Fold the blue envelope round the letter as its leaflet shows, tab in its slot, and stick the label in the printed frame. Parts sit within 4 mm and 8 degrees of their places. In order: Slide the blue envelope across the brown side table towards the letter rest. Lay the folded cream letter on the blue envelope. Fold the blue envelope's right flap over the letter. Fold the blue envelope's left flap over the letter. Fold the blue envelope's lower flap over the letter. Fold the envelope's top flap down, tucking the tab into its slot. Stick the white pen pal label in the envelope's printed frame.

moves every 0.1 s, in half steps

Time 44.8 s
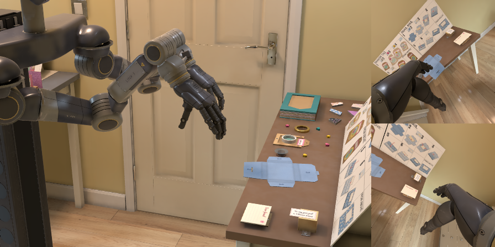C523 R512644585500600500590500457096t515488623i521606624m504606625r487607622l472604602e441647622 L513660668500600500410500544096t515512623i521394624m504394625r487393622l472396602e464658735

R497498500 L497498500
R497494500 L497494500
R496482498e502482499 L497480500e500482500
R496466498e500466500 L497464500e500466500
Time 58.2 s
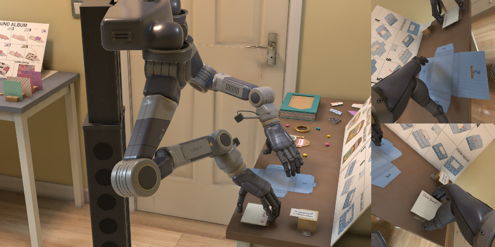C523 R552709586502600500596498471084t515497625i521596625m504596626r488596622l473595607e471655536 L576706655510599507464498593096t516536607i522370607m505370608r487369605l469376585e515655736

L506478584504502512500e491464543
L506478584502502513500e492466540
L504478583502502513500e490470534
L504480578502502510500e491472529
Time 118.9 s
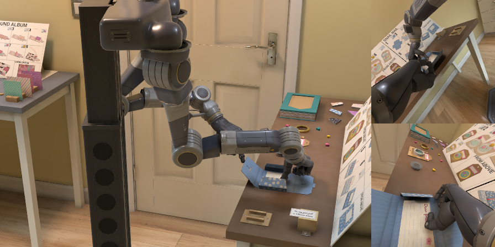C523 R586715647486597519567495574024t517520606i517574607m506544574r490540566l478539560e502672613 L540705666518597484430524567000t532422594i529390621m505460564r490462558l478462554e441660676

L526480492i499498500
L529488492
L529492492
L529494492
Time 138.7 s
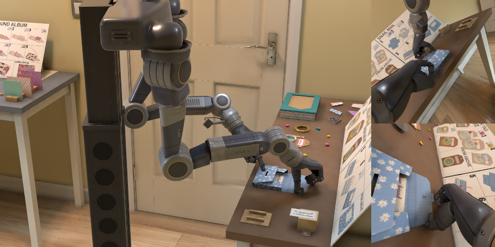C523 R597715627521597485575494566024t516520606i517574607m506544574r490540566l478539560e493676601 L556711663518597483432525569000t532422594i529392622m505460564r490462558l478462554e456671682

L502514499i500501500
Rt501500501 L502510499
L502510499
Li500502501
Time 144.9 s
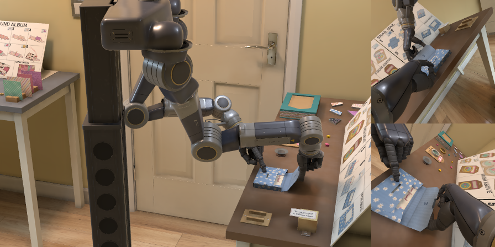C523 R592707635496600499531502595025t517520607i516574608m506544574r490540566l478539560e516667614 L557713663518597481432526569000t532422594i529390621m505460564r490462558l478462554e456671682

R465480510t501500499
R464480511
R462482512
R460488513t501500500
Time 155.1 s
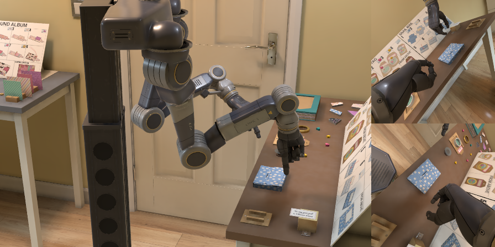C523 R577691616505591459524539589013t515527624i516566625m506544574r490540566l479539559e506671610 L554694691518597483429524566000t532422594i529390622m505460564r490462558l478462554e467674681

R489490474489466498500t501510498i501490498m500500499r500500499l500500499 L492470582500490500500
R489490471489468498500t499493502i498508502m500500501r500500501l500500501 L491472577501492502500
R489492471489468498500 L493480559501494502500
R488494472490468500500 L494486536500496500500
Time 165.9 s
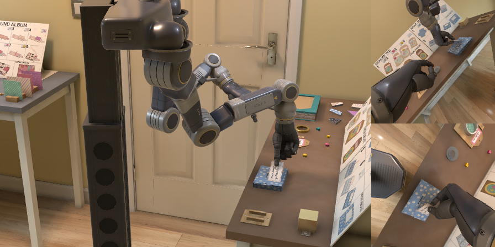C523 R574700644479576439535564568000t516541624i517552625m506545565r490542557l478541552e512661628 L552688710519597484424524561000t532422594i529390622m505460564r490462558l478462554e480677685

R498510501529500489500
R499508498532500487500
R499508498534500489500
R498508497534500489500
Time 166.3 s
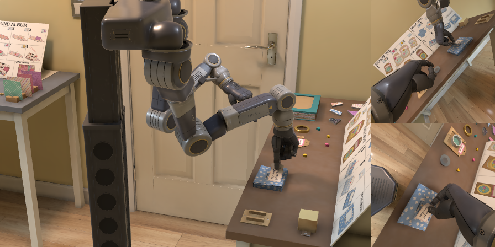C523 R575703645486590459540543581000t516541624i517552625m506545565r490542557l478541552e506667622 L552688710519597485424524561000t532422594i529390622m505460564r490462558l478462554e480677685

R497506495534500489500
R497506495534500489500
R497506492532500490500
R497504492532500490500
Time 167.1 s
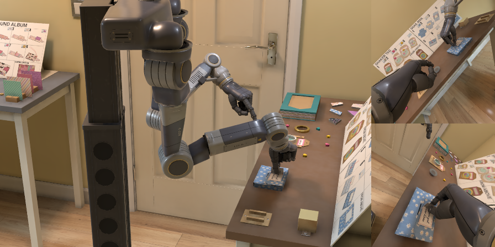C523 R575706645502600506542494590000t516541624i517552625m506545565r490542557l478541552e493675603 L552688710519597485424524561000t532422594i529390622m505460564r490462558l478462554e480677685

R495510493526500492500
R497512495517500493500
R498512497508500497500
R498510497
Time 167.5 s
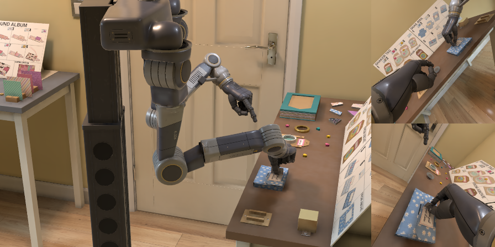C523 R575706644508598520542479588000t516542624i517553626m506545565r490542557l478541552e489677596 L552688710519597485424524561000t532422594i529390622m505460564r490462558l478462554e480677685

hold
hold
R497506500t501504498i500495498
R497502500t500501500i500498500
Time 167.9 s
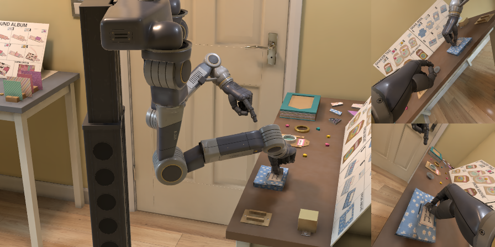C523 R574706644507598520542479588000t516542624i516553626m506545565r490542557l478541552e489677596 L552688710519597485424524561000t532422594i529390622m505460564r490462558l478462554e480677686

R500500503t500499500i500501500
R502498506t500498500i500502500e504496517
R502496510t500497500i500504500e505496521
R503492515t500496500i499508501
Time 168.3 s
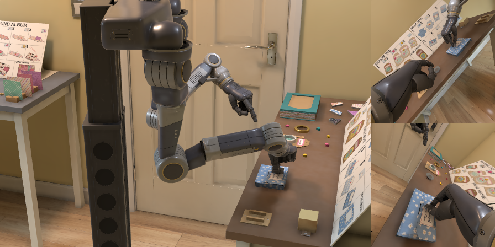C523 R575706645507598520542479589000t515539624i517552626m506545565r490542557l478541552e490676599 L552688710519597485424524561000t532422594i529390622m505460564r490462558l478462554e480677685

R505490514t500487500i498520500m500499504r500500503l500499502
R504490512t500482500i498526497m500499507r500499504l501497503
R501492504498500501500i499529494m500499507l501498504
R497492495494496502500t500487501m500500505r501497504l501498503
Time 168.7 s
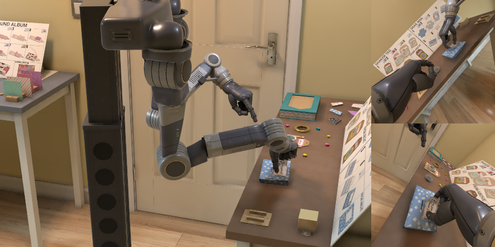C523 R576704648506598518542481589023t515524624i515580623m506543572r490541561l479539555e492676602 L552688710519597485424524561000t532422594i529390622m505460564r490462558l478462554e480677685

R491496484483490504500m500500503r500498504l500500502
R487500475477486506500t500498500i500502500l500500502
R487500475477488506500i500497501m500500501r500500502
R489500481482490505500i500494502l501500502
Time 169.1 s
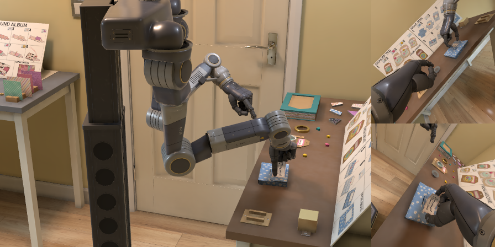C523 R574704643502600505535495594030t515520624i515586622m506543574r490539564l478539558e495675606 L552688710519597485424524561000t532422594i529390622m505460564r490462558l478462554e480677685

R493500490490494502500i500492502r500501501
R497500495i500492502r500501501
Ri500492502
Ri500494502l500500501
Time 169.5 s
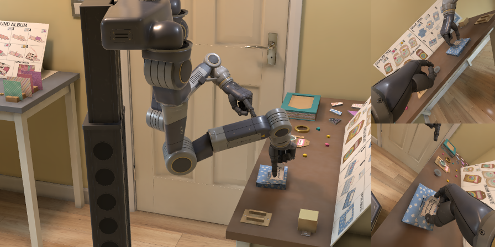C523 R573704641500600500532500595025t515520624i515576625m506543574r490540566l479539559e496674607 L552688710519597485424524561000t532422594i529390622m505460564r490462558l478462554e480677685

R497500500500498500500i500495501
hold
R499498498500500500500i500497500
R499498498
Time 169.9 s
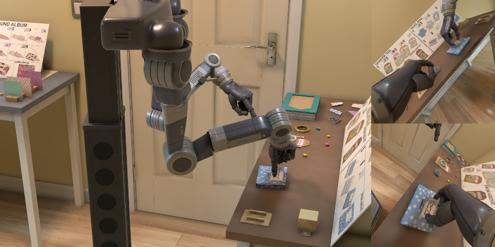C523 R573704641500600500531500595023t515520624i515572626m506543574r490540566l479539560e496674607 L552688710519597485424524561000t532422594i529390622m505460564r490462558l478462554e480677685

hold
Ri499500500
R500502500503496500500
R501504502506492498500
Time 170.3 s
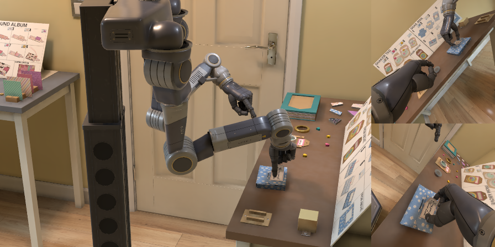C523 R573704642500600501529499596023t515520624i514572626m506543574r490540566l479539560e496674607 L552688710519597485424524561000t532422594i529390622m505460564r490462558l478462554e480677685

R502506503509490496500i500501499
R504508502510488498500
R502510503i501502499
R500512503502496499500i500502500
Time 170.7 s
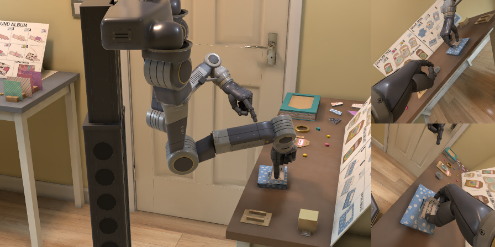C523 R574706643501600507523493597024t515519624i515572625m506543574r490540566l479539560e498674607 L552688710519597485424524561000t532422594i529390622m505460564r490462558l478462554e480677685

R498508501
Rt500502500i500500501
Rt500507499i501494499m500500499r500500499l500501499
Rt500513498i501488498m500500497r500500497l501500497
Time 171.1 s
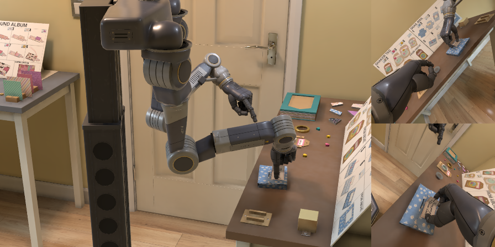C523 R574706643502600506522494597022t516520624i515571625m506543573r490540565l479539559e498674607 L552688710519597485424524561000t532422594i529390622m505460564r490462558l478462554e480677685

Rt500504499i500497499m500500501r500500501l501500500
Rt500497501i499506501m500500501r500500501
Rt500495501i498506501
Ri498506501
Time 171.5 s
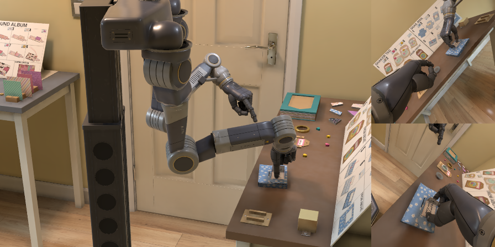C523 R574706643502600506522493597020t515523623i515573625m506543574r490540566l479539559e498674607 L552688710519597485424524561000t532422594i529390622m505460564r490462558l478462554e480677685

Ri498506500
Ri499507500
Ri499507500
Ri499507500
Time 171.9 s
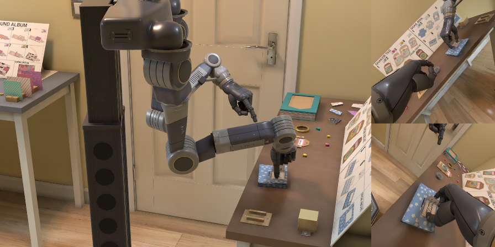C523 R574706643502600506522494597023t515524623i514579626m506543574r490540566l479539559e498674607 L552688710519597485424524561000t532422594i529390622m505460564r490462558l478462554e480677685

hold
Ri499507500
hold
Ri499507500
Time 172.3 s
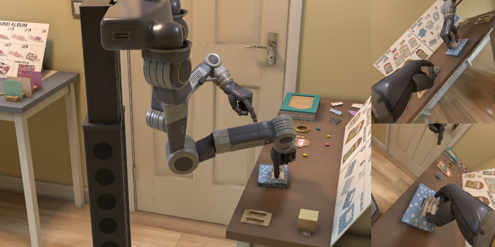C523 R574706643502600506522493597026t515523623i513585626m506543574r490540566l479539559e498674607 L552688710519597485424524561000t532422594i529390622m505460564r490462558l478462554e480677685

Ri499507499
Ri502504500
Ri502505500
Ri503504500
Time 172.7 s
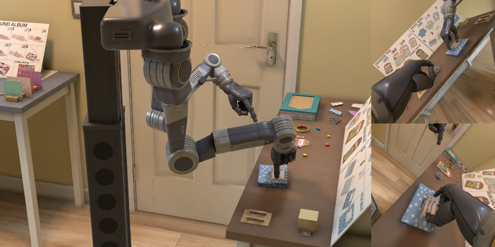C523 R575706643502600507522493597030t516523624i514593626m506543574r490540566l479539559e498674607 L552688710519597485424524561000t532422594i529390622m505460564r490462558l478462554e480677685

Ri503504500
Ri503504500
Ri503503500
Ri503503500
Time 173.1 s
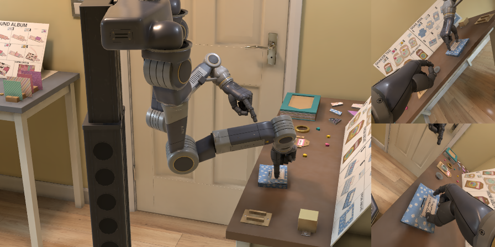C523 R575706643502600507522493597033t516523624i518597626m506543574r490540566l479539559e498674607 L552688710519597485424524561000t532422594i529390622m505460564r490462558l478462554e480677685

Ri503503500
hold
Ri501503500
Ri501503499
Ri501504499
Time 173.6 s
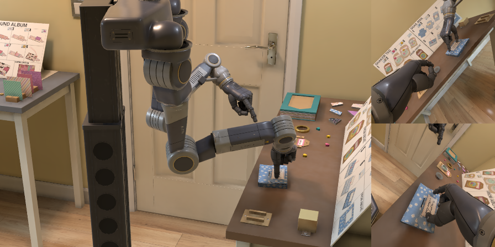C523 R575706643502600507522493597035t516523624i521603625m506543574r490540566l479539559e498674607 L552688710519597485424524561000t532422594i529390622m505460564r490462558l478462554e480677685

Ri500504499
Ri500503499
R497500495i500504499
R498492497i500504499
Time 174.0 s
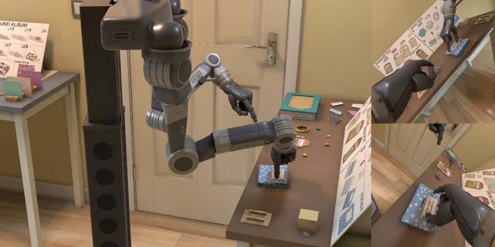C523 R574706643502600506522493597037t516522624i521605624m506543574r490540566l479539559e498674607 L552688710519597485424524561000t532422594i529390622m505460564r490462558l478462554e480677685

R502486506
R504486519
R507492531
R510496542e512490528
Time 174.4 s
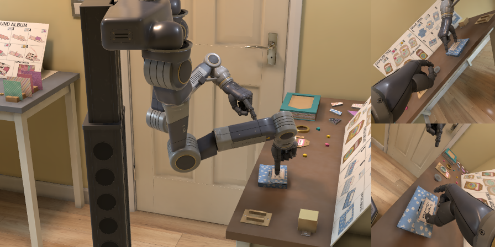C523 R576704647502600507522493597041t516520624i521608623m506543574r490540566l479539559e499673610 L552688710519597485424524561000t532422594i529390622m505460564r490462558l478462554e480677685

R508502536i500499500e507490524
R503506522
R500510510i500499501
R497514502i500497501
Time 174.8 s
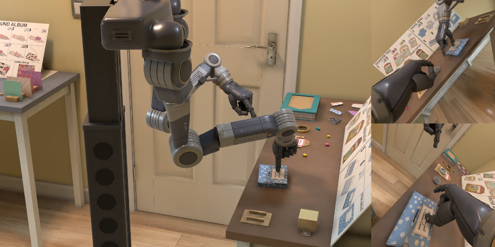C523 R577705653501600506523493597041t516520624i521607623m506543574r490540566l479539559e500672613 L552688710519597485424524561000t532422594i529390622m505460564r490462558l478462554e480677685

R497512500
R499506498i500499500
R499500498i500499500
R499492498
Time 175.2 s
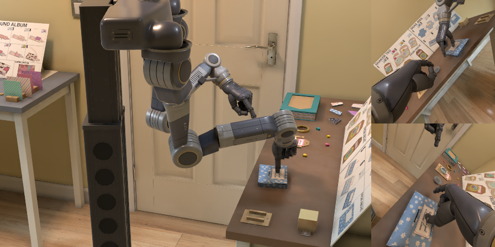C523 R577706653501600506522494597040t515520624i521605624m506543574r490540566l479539559e500672613 L552688710519597485424524561000t532422594i529390622m505460564r490462558l478462554e480677685

R501486504i500498501
R502486516i500498501
R501496522i500499501
R501504522i500501500
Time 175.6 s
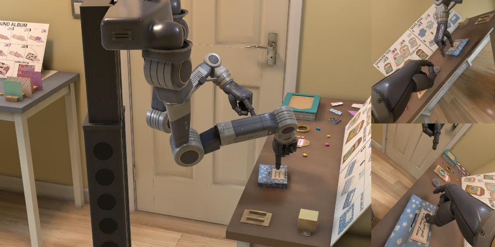C523 R577704656502600506522493597039t516520624i521603625m506543574r490540566l479539559e501671614 L552688710519597485424524561000t532422594i529390622m505460564r490462558l478462554e480677685

R502510513i500503499
R501514504i501505498
R499510498i500503499
hold
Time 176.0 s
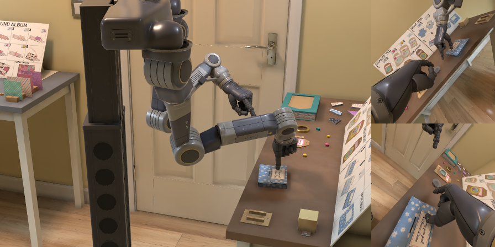C523 R578706658502600507523493597040t516519624i521605625m506543574r490540566l479539559e501671615 L552688710519597485424524561000t532422594i529390622m505460564r490462558l478462554e480677685

R498498497i500503499
R499490498i500503499
R499482498
R498480497
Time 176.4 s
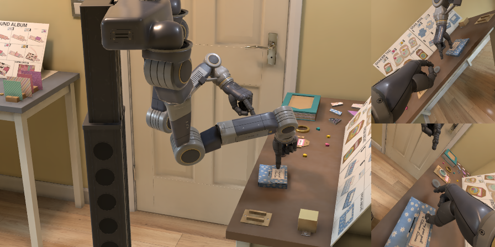C523 R578704658501600506523493597041t516520624i521608623m506543574r490540566l479539559e502671615 L552688710519597485424524561000t532422594i529390622m505460564r490462558l478462554e480677685

R498486497
R498494497
hold
R499498498
hold
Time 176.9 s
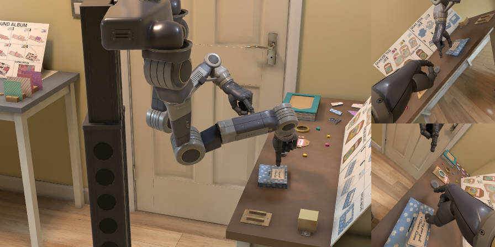C523 R578702658502600507523493597041t516520624i521609623m506543574r490540566l479539559e502671615 L552688710519597485424524561000t532422594i529390622m505460564r490462558l478462554e480677685

hold
R496488498t500492501i498495502m500500501l499500500
R494478492500502500500t499472500i494494502
R488466479500508500500t500470499i495498500
